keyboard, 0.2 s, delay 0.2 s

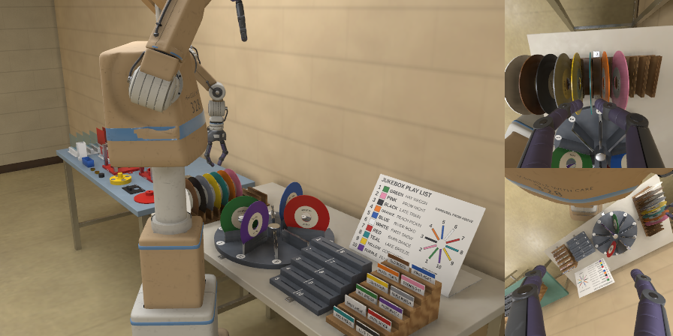R -25 90 1526, 14 99 1, -2 0 100, 126, tips 0 -74 146, 0 74 147. L -161 650 2071, -4 100 -3, 81 5 59, 17, tips 0 17 146, 0 -17 146. Base. Camera 880, 0 31 95, 100 1 0

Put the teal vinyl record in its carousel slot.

R> d1 s1 L> d1 f13
